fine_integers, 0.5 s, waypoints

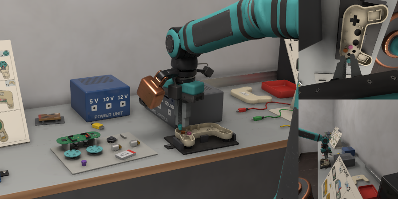R 518 7 62, 0 0 -100, -92 -39 0, 12. Camera -591 572 542, 87 -37 -32, -39 -92 1
51825,728,6160,-26222,17269,-12,1213

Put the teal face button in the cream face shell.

51871,455,5925,-26326,17202,-73,1007
